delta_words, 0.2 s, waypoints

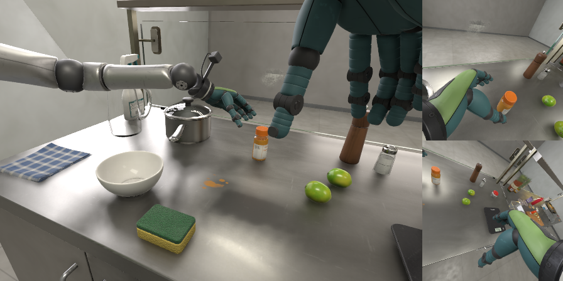R 110 63 202, 0 100 0, 89 0 46, 96, tips 15 -12 123, 21 106 124, 4 106 125, -13 107 122, -28 104 102. L 113 225 667, 64 68 -35, -49 1 -87, 92, tips 15 7 124, 21 -100 125, 4 -100 125, -12 -101 122, -28 -101 104. Camera 348, 1 42 91, 100 -3 0

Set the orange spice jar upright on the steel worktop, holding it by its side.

R right 0 L right 18 down 27 near 11 tipaway 0 close 19t500489500i500511500m500511500r500511500l501508504
